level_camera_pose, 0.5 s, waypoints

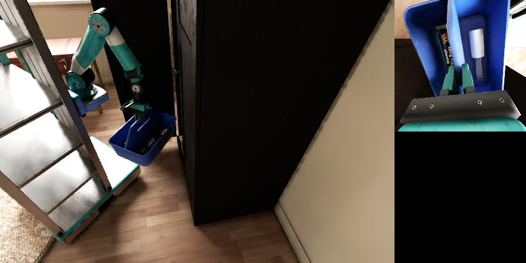R -306 769 893, -11 97 -24, -91 0 42, 12. Camera 1452, 1 69 72, 100 -2 0
R424692473489597476409500542012

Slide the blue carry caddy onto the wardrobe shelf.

R436672510482597482428500570000
